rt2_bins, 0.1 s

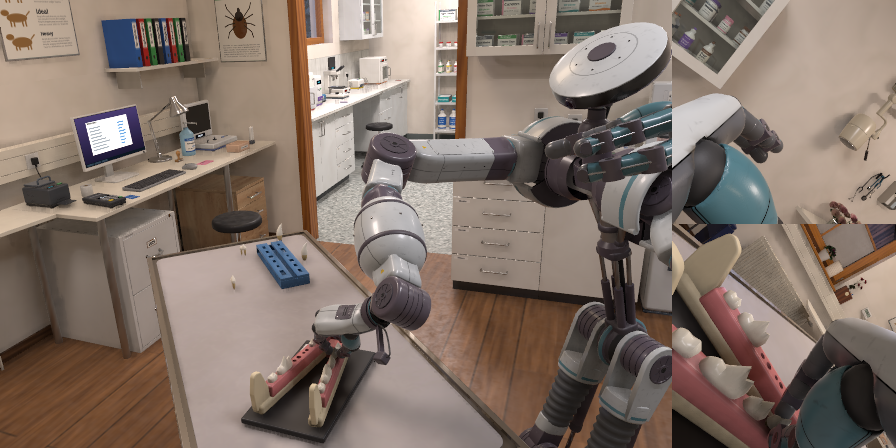R 708 73 81, -7 -50 -86, 81 -53 24, 0, tips 21 45 153, 24 72 154, 9 56 79. L 548 583 599, 91 -35 -22, -39 -91 -17, 119, tips 21 14 152, 30 -130 154, 6 -130 154. Base. Camera 939 1098 740, -22 -92 -33, -97 25 -5

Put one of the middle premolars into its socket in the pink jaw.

0 128 128 128 129 127 129 255 127 125 129 128 131 129 128 128 128 128 128 128 128 128 128 0 128 128 128 128 128 128 128 128 128 128 128 128
